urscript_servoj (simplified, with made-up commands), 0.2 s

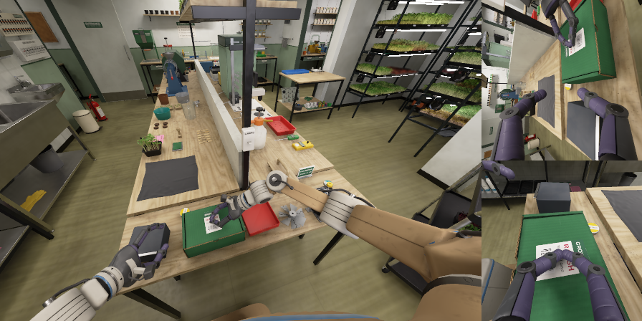R joints 43 16 -51 60 -55 -1 111, 447 -14 977, 13 78 -61, 99 -17 0, 0, tips 0 -5 146, 0 6 146. L joints -8 35 -25 128 -18 -40 54, 381 147 1061, 71 -49 -51, -58 0 -81, 50, tips 0 34 146, 0 -33 147. Torso joints 693. Base. Camera 94 -24 1571, 73 -22 -65, -29 -96 0
right: servoj([0.7484, 0.2713, -0.8823, 1.0402, -0.9521, -0.0180, 1.9319])
right: rq_move(255)
right: set_thumb([0.000, -0.005, 0.146])
right: set_index([0.000, 0.006, 0.146])
left: servoj([-0.1372, 0.6082, -0.4428, 2.2346, -0.3116, -0.6931, 0.9473])
left: rq_move(154)
left: set_thumb([0.000, 0.034, 0.146])
left: set_index([0.000, -0.033, 0.147])
set_torso([0.693])
set_base([0.000, 0.000, 0.0000])

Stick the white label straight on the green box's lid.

right: servoj([0.7394, 0.2869, -0.8678, 1.1013, -0.9691, -0.0516, 1.9675])
right: set_thumb([0.000, 0.008, 0.140])
right: set_index([0.000, -0.014, 0.136])
left: servoj([-0.1376, 0.6054, -0.4438, 2.2342, -0.3086, -0.6944, 0.9437])
left: set_index([0.000, -0.033, 0.146])
set_base([0.000, 0.000, 0.0001])
